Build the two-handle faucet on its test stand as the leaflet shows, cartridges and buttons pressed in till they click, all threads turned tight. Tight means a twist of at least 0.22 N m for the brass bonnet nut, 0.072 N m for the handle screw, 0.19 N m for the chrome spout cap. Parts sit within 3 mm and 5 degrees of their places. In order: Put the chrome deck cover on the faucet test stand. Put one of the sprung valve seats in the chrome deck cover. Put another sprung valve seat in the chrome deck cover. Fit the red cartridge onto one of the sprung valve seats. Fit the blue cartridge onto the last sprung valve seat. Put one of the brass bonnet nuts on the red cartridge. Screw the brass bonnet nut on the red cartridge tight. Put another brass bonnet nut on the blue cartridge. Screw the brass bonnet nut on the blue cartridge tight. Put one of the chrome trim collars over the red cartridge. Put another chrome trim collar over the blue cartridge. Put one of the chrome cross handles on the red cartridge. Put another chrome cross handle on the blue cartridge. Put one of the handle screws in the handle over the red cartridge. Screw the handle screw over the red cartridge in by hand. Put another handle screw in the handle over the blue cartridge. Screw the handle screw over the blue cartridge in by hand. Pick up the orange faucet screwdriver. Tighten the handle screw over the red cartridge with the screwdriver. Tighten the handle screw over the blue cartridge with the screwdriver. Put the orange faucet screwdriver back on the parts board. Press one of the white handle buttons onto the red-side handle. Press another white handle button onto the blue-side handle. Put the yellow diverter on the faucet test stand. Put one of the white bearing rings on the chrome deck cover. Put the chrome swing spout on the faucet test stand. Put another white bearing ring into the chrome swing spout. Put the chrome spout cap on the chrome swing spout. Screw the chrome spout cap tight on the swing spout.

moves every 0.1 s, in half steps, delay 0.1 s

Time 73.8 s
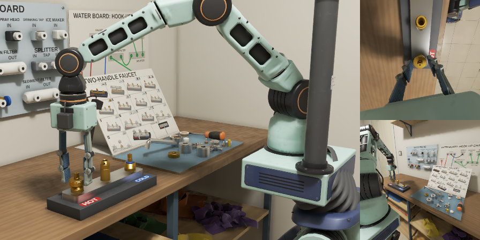C512 R432587519500600500598500481048e513484527

R500500500500394500500
R500500500498392500500e494498521
R500500500498392498500
R500500500500392500500
R500500500500394500500
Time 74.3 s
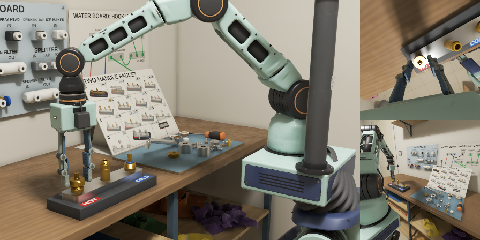C512 R432587519500600500567500574048e511483533

R500500500498392500500
R500500500498394500500
R500500500500394500500
R500500500500392500500
R500500500500394500500
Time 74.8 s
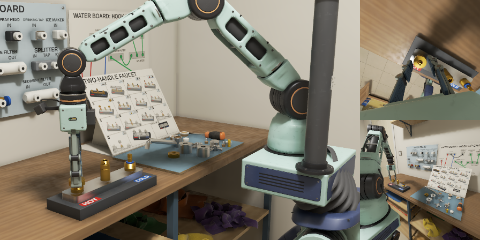C512 R432587519500600500473500596048e509482541

R500500502498392500500
R500500500498392500500
R500500500500392500500
R500500500500392500500
R500500500500392500500
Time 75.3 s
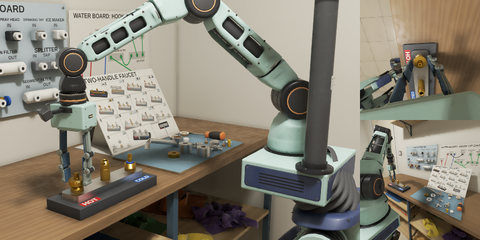C512 R432587519500600500404500527048e507483548

R500500500498394500500
R500500498498392500500
R500500500500392500500
R500500500500394500500
R500500500498392500500
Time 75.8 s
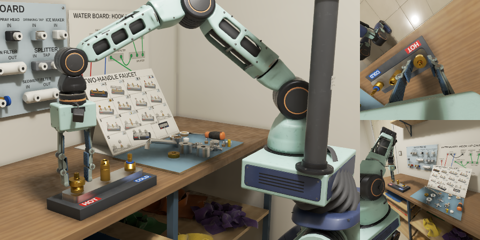C512 R432587519500600500426500433048e505486556

R500500500498398500460
R500502500500438500460
R500500500500486502460
R500500500500544502460
R500500500500588500500
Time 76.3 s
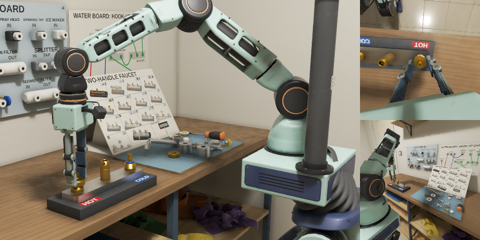C512 R432587519500600500470500405040e503488560

R500500500500606498500
R500500500500606500500
R500500500502610500500
R500500500502610498500
R500502500502608498500
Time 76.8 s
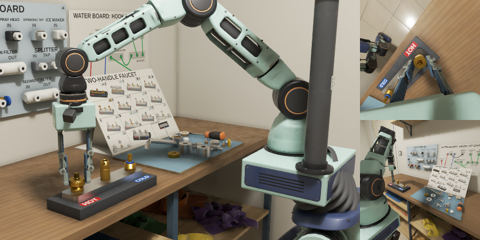C512 R432587519500600499404500473040e506485554

R500502500502606498500
R500502500500608498500
R500502500500608498500
R500502500500608498500
R500502500500608498500
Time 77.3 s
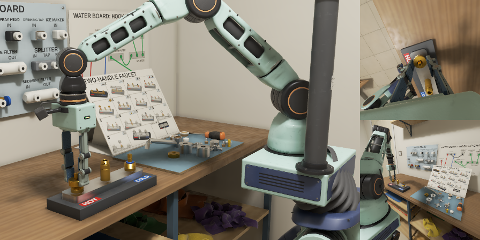C512 R432587519500600500426500567040e508483547

R500502500500608500500e508496465
R500502500502608500500
R500502500502608500500
R500502500500608500500
R500502500502606500500
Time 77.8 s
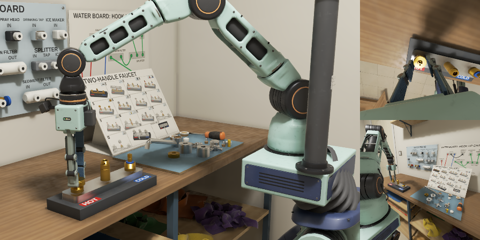C512 R432587519500600499519501598040e510482539

R500502500502608498500
R500502500502608498500
R500502500502606498500
R500502500502608500500
R500502500502608500500
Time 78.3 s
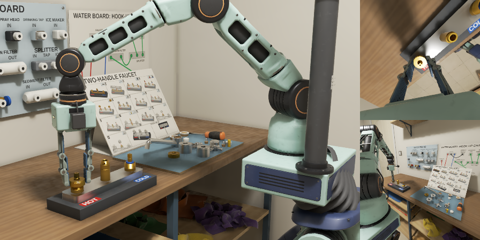C512 R432587519500600499593500536040e511483532

R500502500502608498500
R500502500502610498500
R500502500502608500500
R500502500500600500500
R500502500500562500500
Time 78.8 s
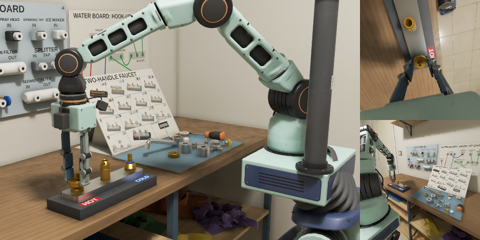C512 R432588519500600500580500439040e513485524

hold
hold
hold
R500502500500454500510
R500502500500410500508
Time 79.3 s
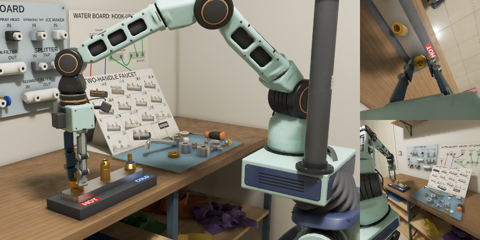C512 R432588519500600500570500429040e513485522

R500500500500394500500
R500498500500390500500
R500498500498392500500
R498500500498392500500
R498500500500392500500
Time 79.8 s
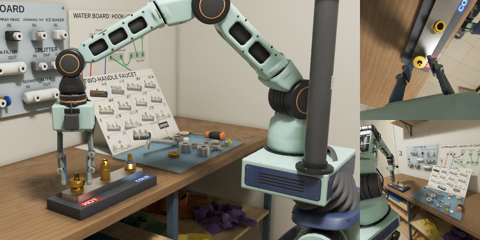C512 R432588519500600500598500521048e512483529

R500500500500392500500
R500500500498392500500
R500500502498392500500e494498521
R500500500500392500500
R502500498500394500500
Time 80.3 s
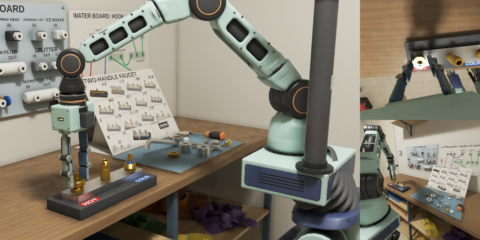C512 R432588519500600500533500594048e510482537

R500500500500392500500
R500500500498392500500
R500500500498392500500
R500500502500392500500
R500500500500392500500
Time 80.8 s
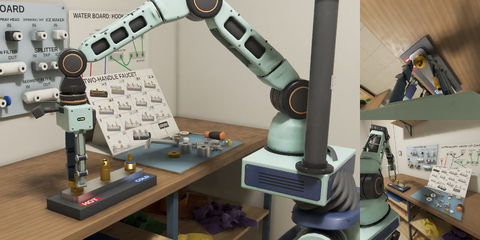C512 R432588519500600500437500578048e508482544

R500500498500392500500
R500500500500394500500
R500500500498392500500
R500500500498394500500
R500500500500392500500
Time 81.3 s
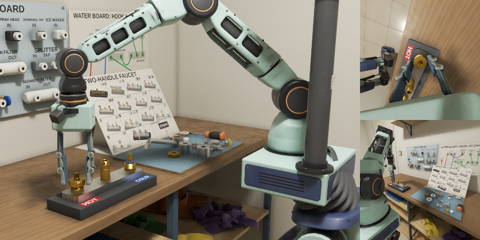C512 R432588519500600500401500487048e506484551

R500500498500392500500
R500500500500394500500
R500500502498392500500
R500500500498400500460
R500500500500440500460
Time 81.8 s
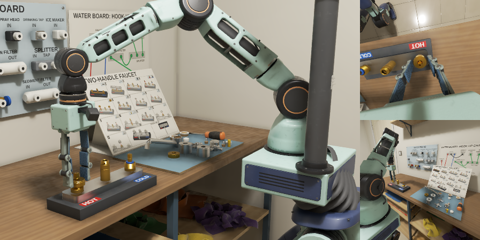C512 R432588519500600500459500409048e504487559

R500500498500486500460
R500500500500544500460
R500500500500588500490
R500502500500604500490
R500502500502606500490
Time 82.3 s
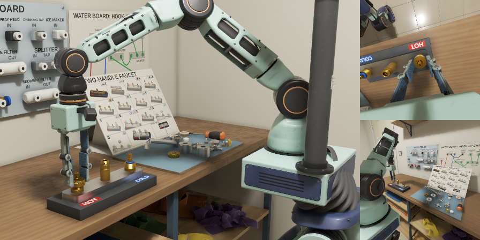C512 R432588519500600500437500423040e504486558

R500502500502608500500
R500502500502606500500
R500502500500608498500
R500502500500610498500
R500502500502608498500
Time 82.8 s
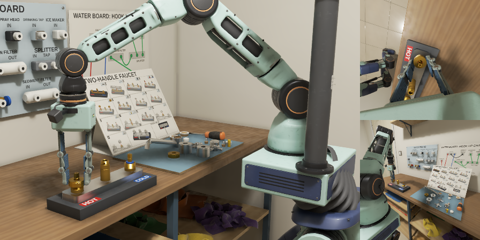C512 R432588519500600499401500513039e506484551

R500502500502606498500
R500502500500606500500
R500502500500608500500
R500502500502608498500
R502502500502608498500
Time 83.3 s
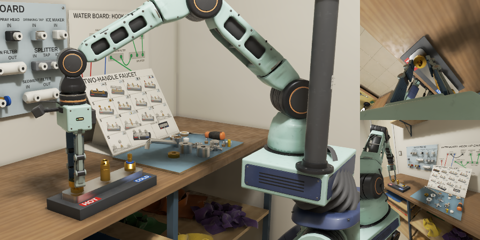C512 R432588519500600500459500591039e508482544

R502502500502608500500
R502502500502608500500e510500465
R502502500502606500500
R502502500502608500500
R500502500502608498500
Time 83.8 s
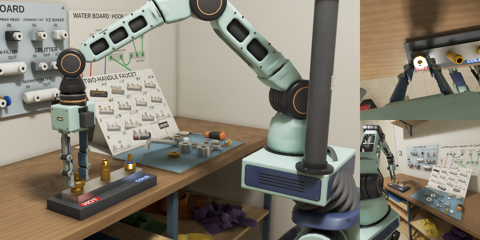C512 R432588519500600499556501583039e511482536

R500502500502608498500
R500502500502608498500
R500502500502606500500
R500502500502608500500
R500502500500608498500
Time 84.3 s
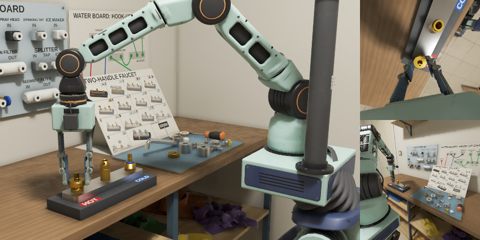C512 R432588519500600500600500495039e512483529

R500502500500608500500
R500502500502602500500
R500502500502564500500
hold
hold
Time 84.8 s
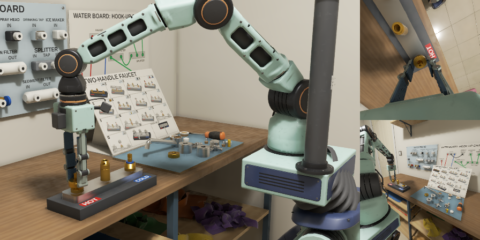C512 R432588519500600500567500426039e513485523

R500502500500500500500
hold
R500502500500492500510
R500502500500454500509
R500500500500414500500
R500498502500396500500
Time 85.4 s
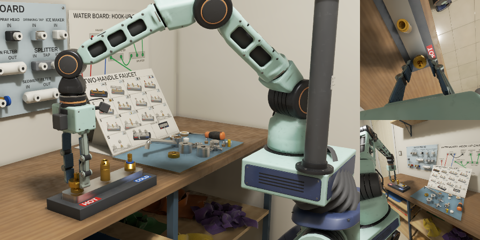C512 R432588519500600500583500444049e513485523

R498498500500392500500
R498500500498392500500
R500500500498392500500
R500500500500394500500
R500500500500392500500e497496520
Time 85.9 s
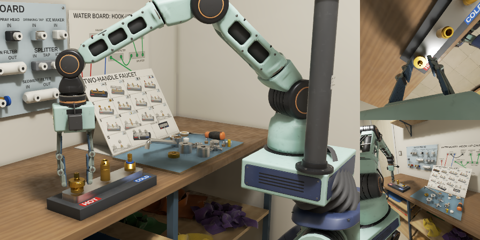C512 R432588519500600500592500540049e511483531

R500500500498392500500
R500500500498392500500
R500500500500392500500
R500500498500394500500
R500500500498394500500
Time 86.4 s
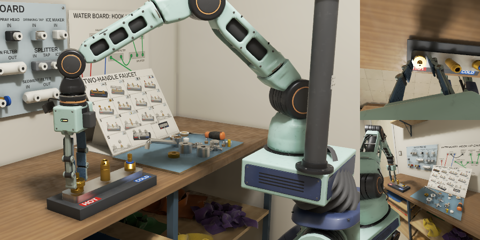C512 R432588519500600500514500599049e510482538

R500500502498392500500
R500500500500392500500
R500500498500392500500
R500500500500392500500
R500500502500390500500
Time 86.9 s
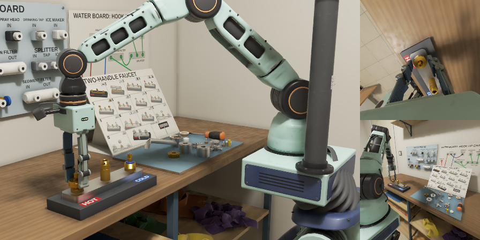C512 R432588519500600500423500563049e508483545

R500500500498392500500
R500500500498392500500
R500500500500392500500
R500500498500392500500
R500500498500392500500
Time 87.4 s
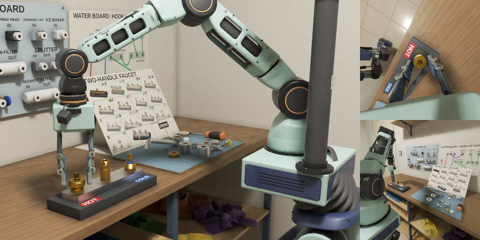C512 R432588519500600500406500467049e506484553

R500500502500392500500
R500500500498394500500
R500500500498402500460
R500500500500438500460
R500500500500486500460
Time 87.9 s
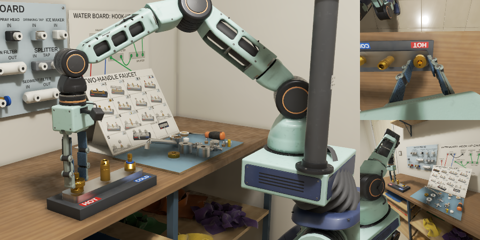C512 R432588519500600500472500404044e503488560

R500500500500544500460
R500500500500590500500
R500502500500608500500
R500502500500608500500
R500502500502610500500e511488463
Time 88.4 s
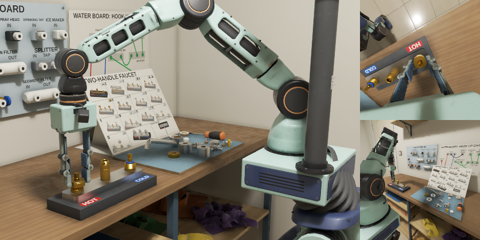C512 R432588519500600499422500437040e504486557

R500502500502612500500
R500502500502612500500
R500502500500608498500
R500502500500608498500
R500502500502612498500
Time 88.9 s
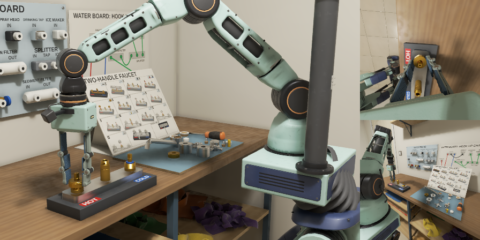C512 R432588519500600499407500536040e507483549

R500502500502610498500
R500502500500610498500
R500502500500610500500
R500502500502610500500
R500502500500608500500
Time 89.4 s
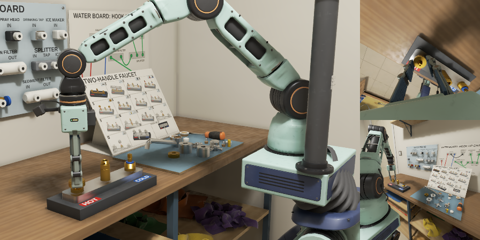C512 R432588519500600500485500599040e509482541

R500502500500610500500
R500502500502610500500
R500502500502612500500
R500502500502610498500
R500502500502606498500
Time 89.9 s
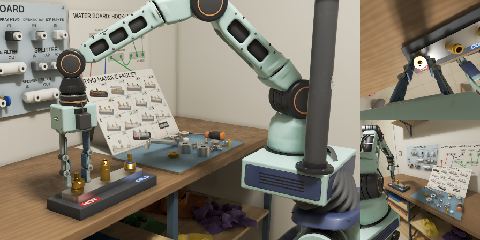C512 R432588519500600499578501563040e511482534

R500502500502590500500
R500502500502574500500
R500500500500564500500
R500500500500564500500
R500500500500564500500
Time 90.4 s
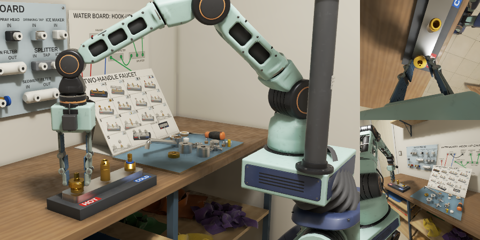C512 R432588519500600500600500494040e512484529

R500500500500566500500
R500500500500564500500
R500500500502560500500
R500500500500538500500
R500500500500514500500
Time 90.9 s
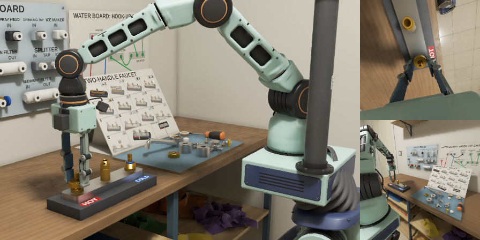C512 R432588519500600500582500442041e513485524

hold
hold
R500500500500456500510e497500506
R500500500500416500490
R500500500500438500490
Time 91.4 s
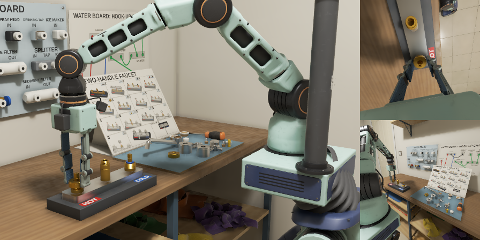C512 R432588519500600500592500460045e513485525

R500500500500484500460
R500500500500518500460
R500500500500538500490
R500500500500546500490
R500500500500546500490
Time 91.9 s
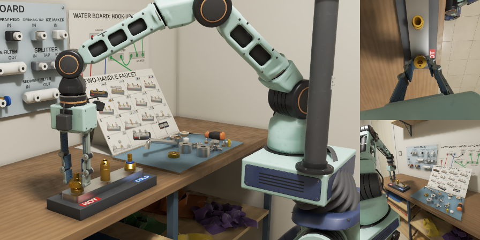C512 R432588519500600500591500459040e513484525

R500500500500548500500
R500500500500546500500
R500500500500528500500
R500500500500512500500
hold
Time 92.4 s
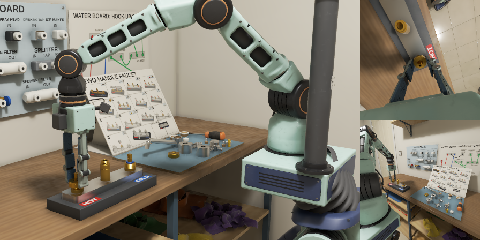C512 R432588519500600500573500431040e513485523

hold
R500500500500476500510
R500500500500450500509
R500500502500440500500
R500500500500446500460
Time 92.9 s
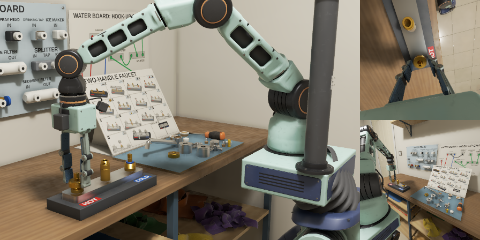C512 R432588519500600500587500450049e513485524

R500500500500466500460
R500500500500494500460
R500500500500518500490
R500500500500536500490
R500500500500546500490
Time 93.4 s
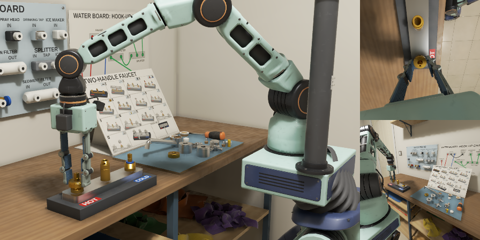C512 R432588519500600500592500460040e513484526

R500500500500548500500
R500500500500548500500
R500500500500544500500
R500500500500528500500
hold
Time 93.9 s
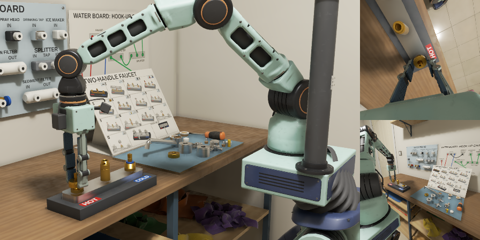C512 R432588519500600500569500428040e513485523

hold
R500500500500504500510
hold
hold
hold
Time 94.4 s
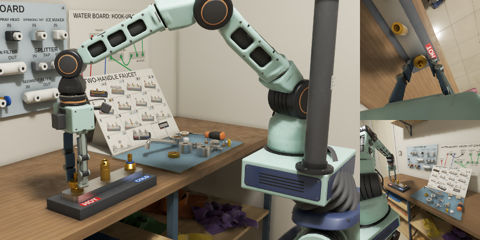C512 R432588519500600500567500426050e513485523

hold
hold
R500474502
R501446504500498500500
R510430522500486500503
R523436543500472500500
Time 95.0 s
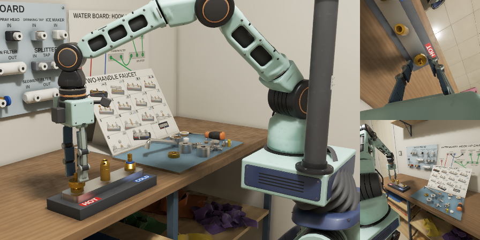C512 R432582519500600500567500426050e515483523

R537460567500456500500
R546486583500440498500
R549502590500436498500
R550506596500434498500e530466546
R552506596500434498500
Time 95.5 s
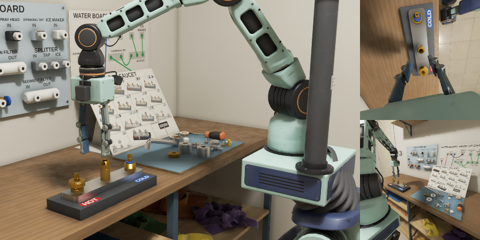C512 R442574538500600500592500462053e524471535

R550508596500434498500
R550508596500434500500
R552506595500434500500
R552506595500434498500
R550508594500434498500
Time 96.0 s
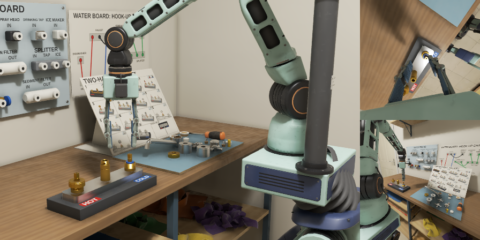C512 R456576564500600500597501523053e532464548

R550508594500434498500
R552506595500434500500
R552506596500434500500
R550508594500436500500
R550508596502434498500
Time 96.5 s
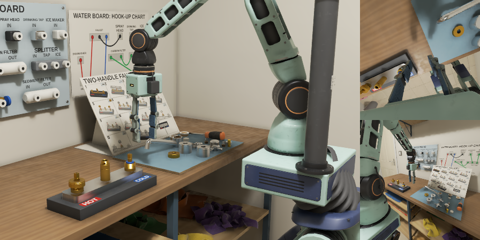C512 R471578590500600499566501575053e538461560

R550506594502434498500
R549506592500436500500
R549512592500436500500
R544526583502438500500
R537542569502446498500
